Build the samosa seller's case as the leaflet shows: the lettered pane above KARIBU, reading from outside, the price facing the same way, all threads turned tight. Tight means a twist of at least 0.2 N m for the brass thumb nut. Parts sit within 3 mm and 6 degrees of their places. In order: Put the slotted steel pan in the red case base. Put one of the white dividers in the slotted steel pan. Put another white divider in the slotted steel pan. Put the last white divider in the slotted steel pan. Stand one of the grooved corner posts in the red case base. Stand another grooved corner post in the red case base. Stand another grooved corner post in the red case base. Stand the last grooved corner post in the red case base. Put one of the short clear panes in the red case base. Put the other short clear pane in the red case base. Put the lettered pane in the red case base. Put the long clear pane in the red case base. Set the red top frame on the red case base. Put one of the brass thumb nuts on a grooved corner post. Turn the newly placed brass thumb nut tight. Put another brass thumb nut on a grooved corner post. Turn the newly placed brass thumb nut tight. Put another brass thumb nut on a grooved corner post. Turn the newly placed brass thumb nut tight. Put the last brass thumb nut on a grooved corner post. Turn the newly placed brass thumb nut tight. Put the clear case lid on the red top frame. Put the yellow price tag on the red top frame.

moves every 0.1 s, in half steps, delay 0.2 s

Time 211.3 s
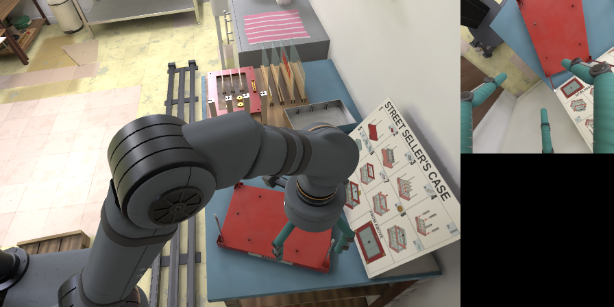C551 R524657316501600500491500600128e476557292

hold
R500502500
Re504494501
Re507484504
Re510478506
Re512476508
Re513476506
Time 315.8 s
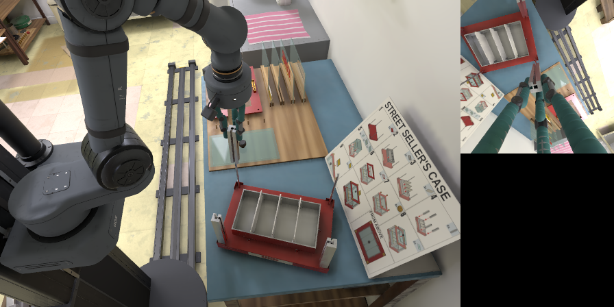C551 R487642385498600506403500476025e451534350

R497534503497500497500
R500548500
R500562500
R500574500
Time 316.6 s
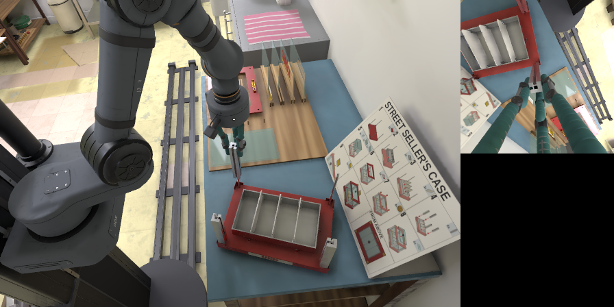C551 R486666387501600502403501476025e462542365

R503544500
R503534500
R503528500
R503524500
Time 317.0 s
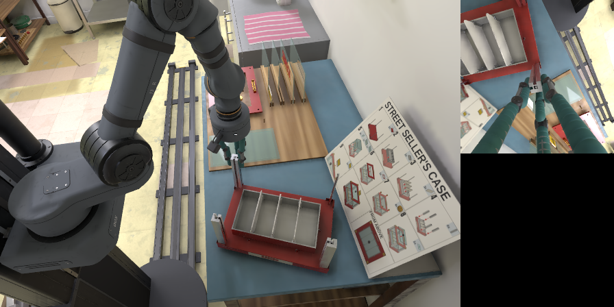C551 R486677387501600502403501476025e469548371

R503514500
hold
hold
R503504500500500500517
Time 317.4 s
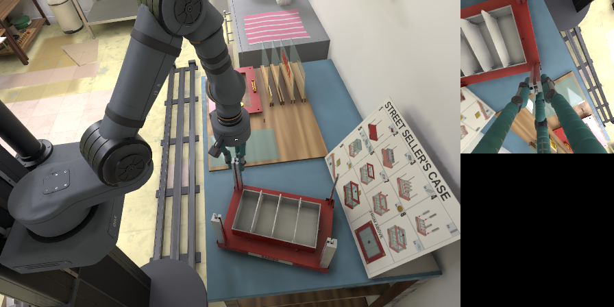C551 R486680386501600502403501476025e471551372

hold
hold
hold
hold
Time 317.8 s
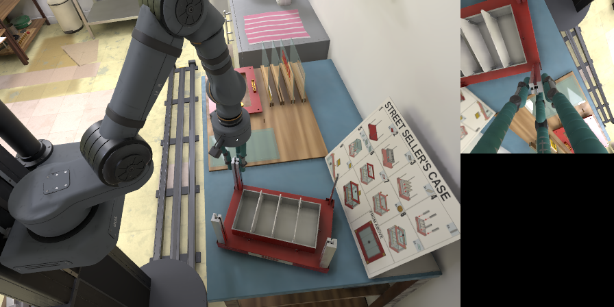C551 R486680386501600502403501476037e471551372

hold
hold
hold
R500470500
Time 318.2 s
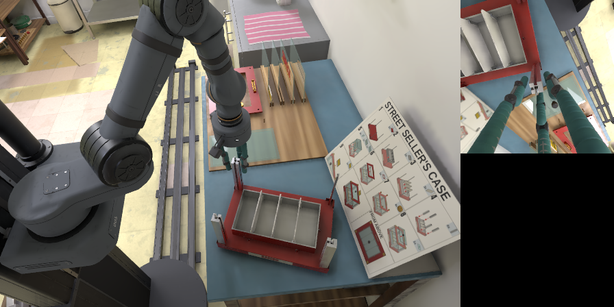C551 R486680386501600502403501476042e471551372

R500440500
R498420499
R499418502
R500436513499498502500
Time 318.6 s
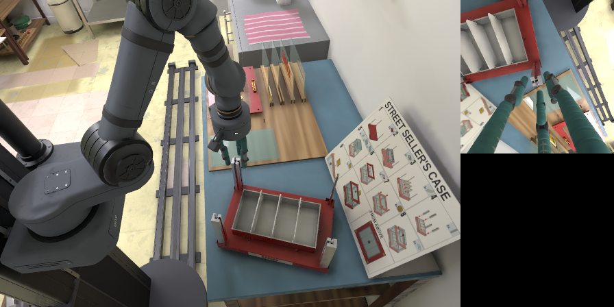C551 R486670386501600502403502476042e464544367

R498462527499496502500
R494488553499490502500
R492504577499486502500
R488512600497482500500
